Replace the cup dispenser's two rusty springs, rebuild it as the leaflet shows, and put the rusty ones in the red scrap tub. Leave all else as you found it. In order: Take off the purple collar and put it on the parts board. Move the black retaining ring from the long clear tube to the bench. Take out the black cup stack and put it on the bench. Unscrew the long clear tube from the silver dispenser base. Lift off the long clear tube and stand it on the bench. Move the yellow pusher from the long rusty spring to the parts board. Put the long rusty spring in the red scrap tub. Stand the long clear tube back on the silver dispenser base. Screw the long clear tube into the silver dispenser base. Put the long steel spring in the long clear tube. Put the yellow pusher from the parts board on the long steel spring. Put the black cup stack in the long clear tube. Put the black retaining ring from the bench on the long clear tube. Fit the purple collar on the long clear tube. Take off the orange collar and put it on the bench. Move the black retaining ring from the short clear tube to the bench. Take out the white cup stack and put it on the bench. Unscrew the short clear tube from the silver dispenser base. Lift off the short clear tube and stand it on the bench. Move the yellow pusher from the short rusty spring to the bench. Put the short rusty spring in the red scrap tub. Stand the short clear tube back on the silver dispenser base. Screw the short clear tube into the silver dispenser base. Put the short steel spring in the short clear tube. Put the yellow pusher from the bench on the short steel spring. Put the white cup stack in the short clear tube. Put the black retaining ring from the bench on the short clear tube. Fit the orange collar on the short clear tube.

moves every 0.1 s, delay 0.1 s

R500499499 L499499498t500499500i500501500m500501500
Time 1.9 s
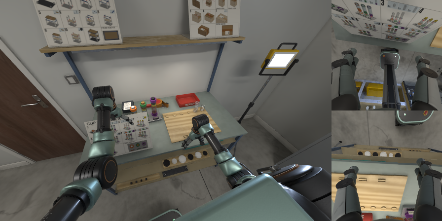C544 R545674349500600500406500466126t500425646i512574647m488574647e573628275 L428631353500600500594500534126t500575645i512426647m488426647e441600279 E480543

R500506497 L493501497501499499500t500491500i500509500m500509500
R500517494501501501500 L484504496502498498500t500488500i500512500m500512500
R500526490502502501500 L476506494503497497500t500489500i500511500m500511500
R501530488503502501500 L471506492503497497500t500492500i500511500m500511500
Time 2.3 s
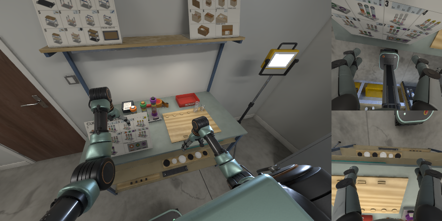C544 R545679348499600501405499467126t500425646i512574647m488574647e573629274 L424632352502600502593498535112t500565646i512436647m488436647e439601278 E480543

R502533486503502501500 L467507490503497497500t500493500i500511500m500511500
R504538484503502502500 L464508488504496497500t500494500i500511500m500511500
R505544480503502502500 L459508484504496497500t500494500i500511500m500511500
R507548475504503501500 L454508480504496497500t500494500i500504500m500504500
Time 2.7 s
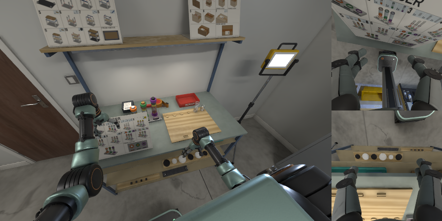C544 R546695342497600504405499470126t500425646i512574647m488574647e574631265 L410636349506600507591492540090t500556646i512449647m488449647e429605274 E480543

R510553469504503500500 L448507475504495498500t500493500i500504500m500504500
R512554464504503500500 L447507470504495498500t500492500i500503500m500503500
R514557457504503500500 L444505465504496499500i500508500m500508500
R516558452504503499500 L444503460503496500500t500500499i500502500m500502500
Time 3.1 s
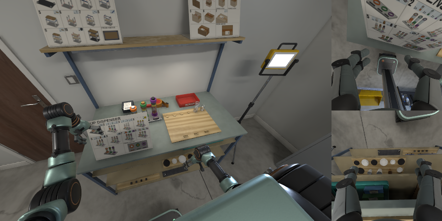C544 R551718329497600509403500474126t500425646i512574647m488574647e574632253 L388639339509599513588486545076t500548646i512455647m488455647e413611264 E480543

R516555448504502498500 L446500456501497500500t500498500
R517553442504501498500 L447499452500497501500t500489499i500507499m500507499
R515548439 L451496451499497502500t500498500i500499500m500499500
R513542439502499499500 L457494451497498502500
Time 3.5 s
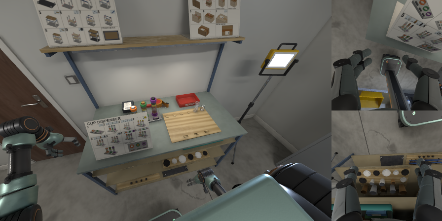C544 R557742306500599514403503477126t500425646i512574647m488574647e572631241 L365640320507599515586486549065t500542645i512460647m488460647e394612247 E480543

R511536440 L462492452496498502500i500495500m500495500
R508531442501499499500 L467491455496498502500
R505525447501498499500 L472490459496499502500
R503520452500498499500 L477489464495499502500
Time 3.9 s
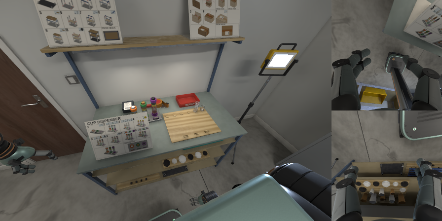C544 R561757282501599516403505475126t500425646i512574647m488574647e569631233 L349636301504599510585491552072t500545646i512456647m488456647e380607230 E480543

R501516457499498500500 L481489468495499502500
R499512462499498501500 L485490473496499501500
R498509466499498501500 L487491476496499501500
R499508470499498500500 L490491478496499502500
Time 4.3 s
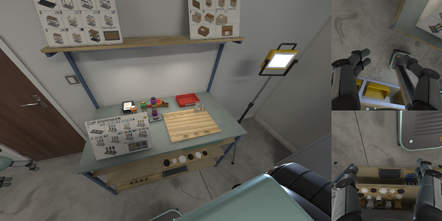C544 R561763265500599515404504472126t500425646i512574647m488574647e566630230 L340633289501600504584497554073t500545646i512455647m488455647e372600219 E480543

R499505478 L493493484
R499502490
R501500498500500501500
R501500501
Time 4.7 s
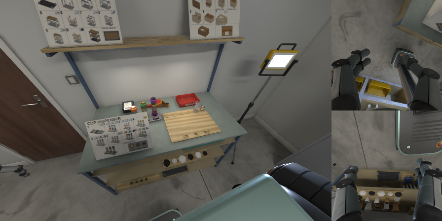C543 R560765258500599515404504471126t500425646i512574647m488574647e564630229 L337631284500600502584499554073t500545646i512455647m488455647e370596214 E480543

hold
hold
hold
hold
L502497498
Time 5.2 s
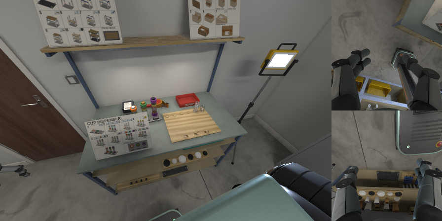C544 R560765257499599515404504471126t500425646i512574647m488574647e564630229 L337631284500600501584500554073t500545646i512455647m488455647e370596214 E480543

hold
hold
L502499499
B502498497
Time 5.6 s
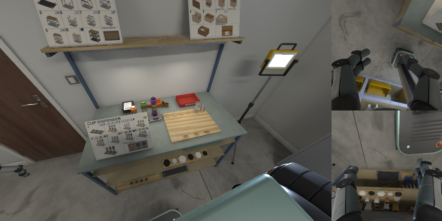C544 R560765258499599515404504471126t500425646i512574647m488574647e564630229 L337630283500600501584500554073t500545646i512455647m488455647e370596214 E480543

B507494489
B514487477
B521480466
B528472455
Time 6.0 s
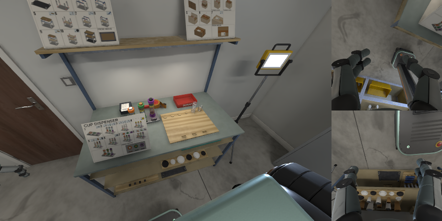C543 R561765259500599515404504471126t500425646i512574647m488574647e565630231 L338631284500600502584499554073t500545646i512455647m488455647e370596216 E480543

B533467447
B537462439
B541458430
B544453424
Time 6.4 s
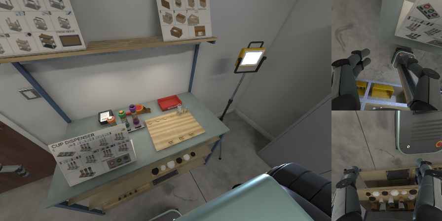C544 R561765258499599515404504471126t500425646i512574647m488574647e565630229 L338631283500600501584499554073t500545646i512455647m488455647e370596213 E480543

B546451421
B546451421
B546451421
L502498497500500500500 B546451421
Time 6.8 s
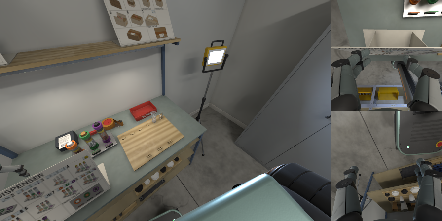C544 R560765257499599514404504471126t500425646i512574647m488574647e565630228 L338631283500600501584500554073t500545646i512455647m488455647e370596213 E480543

B544454425
B541458430
L501498497 B537462436
B533466444
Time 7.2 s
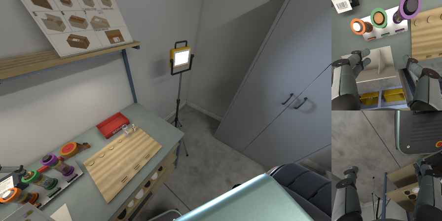C544 R560765257499599514404504471126t500425646i512574647m488574647e564630227 L338630283500600501584500554073t500545646i512455647m488455647e370595212 E480543

B527472454
B522479464
B516485474
B508493487
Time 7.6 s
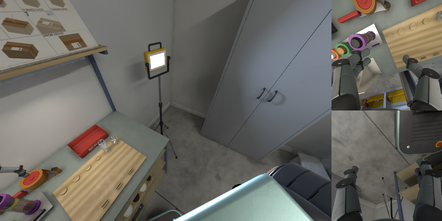C544 R560765256499599514404503471126t500425646i512574647m488574647e564630227 L338630282500600501584500554073t500545646i512455647m488455647e369595212 E480543

hold
hold
hold
hold
